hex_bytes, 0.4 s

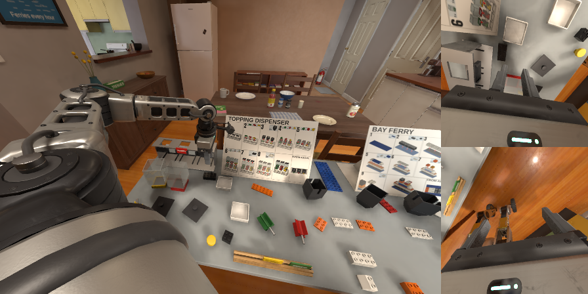R 347 321 -108, 0 100 0, 71 0 -71, 110. L -47 405 445, 1 100 0, -16 0 -99, 30. Base. Head 45 38. Camera 581, 0 61 79, 100 0 0

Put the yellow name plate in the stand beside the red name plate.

800800800800800800000B8BAEA88A800800800B9D800800800800800
